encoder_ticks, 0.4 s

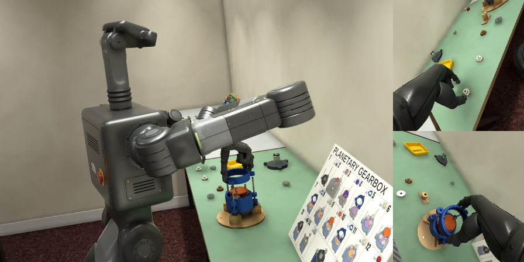R joints 106 23 -102 135 -122 84 -75, 338 -12 158, 0 1 -100, 98 21 0, 82, tips 15 -3 124, 24 94 125, 6 94 125, -10 43 56, -22 41 51. L joints 64 79 -77 73 130 -60 -79, 434 495 47, 3 -4 -100, -56 82 -5, 20, tips 15 -22 124, 15 -71 125, 6 -44 74, -10 -40 66, -21 -39 60. Torso joints 293. Base. Camera -279 -1111 628, 40 88 -24, 89 -44 -12
3254,2314,888,3589,655,3001,1195,82,15,-3,124,24,94,125,6,94,125,-10,43,56,-22,41,51,2777,2951,1173,2879,3529,1361,1151,20,15,-22,124,15,-71,125,6,-44,74,-10,-40,66,-21,-39,60,293,0,0,2048

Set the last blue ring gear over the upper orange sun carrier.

3243,2306,874,3588,637,3005,1202,67,15,15,126,23,84,126,6,85,125,-11,44,55,-21,41,51,2777,2951,1173,2880,3529,1361,1151,20,15,-22,124,15,-71,125,6,-44,75,-10,-41,65,-21,-39,60,293,0,0,2048
